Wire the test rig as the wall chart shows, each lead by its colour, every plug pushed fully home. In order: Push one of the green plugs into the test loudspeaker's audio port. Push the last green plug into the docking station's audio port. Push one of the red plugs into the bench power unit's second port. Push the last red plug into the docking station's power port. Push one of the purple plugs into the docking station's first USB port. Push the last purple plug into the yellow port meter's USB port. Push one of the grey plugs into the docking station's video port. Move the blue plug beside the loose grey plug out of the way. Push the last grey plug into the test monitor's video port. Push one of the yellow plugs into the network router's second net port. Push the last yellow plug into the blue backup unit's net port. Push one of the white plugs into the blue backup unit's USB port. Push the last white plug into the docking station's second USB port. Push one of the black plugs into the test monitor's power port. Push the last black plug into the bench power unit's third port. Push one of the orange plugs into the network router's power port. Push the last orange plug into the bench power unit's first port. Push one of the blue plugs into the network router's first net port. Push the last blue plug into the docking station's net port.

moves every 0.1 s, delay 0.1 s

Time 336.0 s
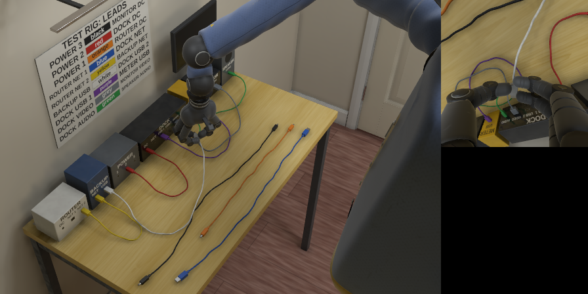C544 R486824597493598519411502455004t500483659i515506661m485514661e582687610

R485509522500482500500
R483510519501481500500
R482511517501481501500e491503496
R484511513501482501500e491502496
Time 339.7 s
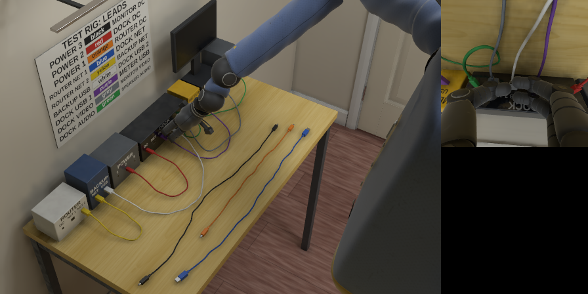C544 R467833616451579537443504418000t500483660i515505658m485507658e591694612

R503495496t500498499i500509501m500511502
R504491494t500492499i500517501m500518504
R506489494500501500500t500491500i500517501m500516503
R513487497499507498500t500493500i500511501e504496502
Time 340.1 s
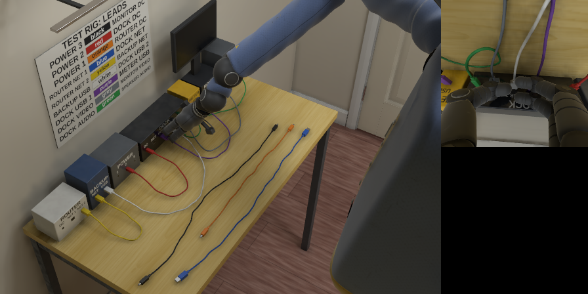C544 R468832615451579537443503418009t500482659i515513659m485514659e593693612

R521486499497515497500i500504500e502497501
R528487500497518496500m500501500e504500501
R532489501497519496500e505502501
R534491503496519496500e506503501
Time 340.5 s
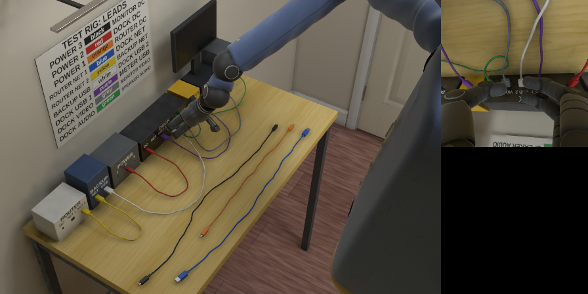C544 R477827615461582542430503429026t500475659i515523660m485523660e596691614

R535492504496519496500t500501500e506503501
R536494505496519497500e506501501
R536495505496519497500
R536497506495519497500
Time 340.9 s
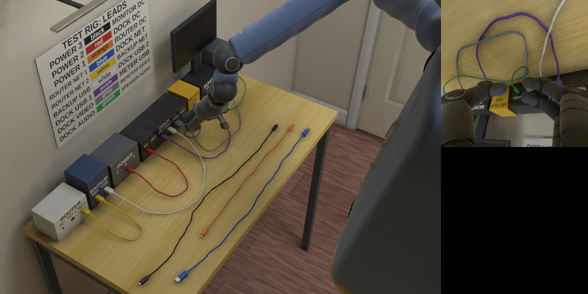C544 R492824617476586546413501451025t500475659i515523660m485523660e601691615

R536497507495520497500
R536498507495520497500
R536498507495519498500
R536499507495519499500
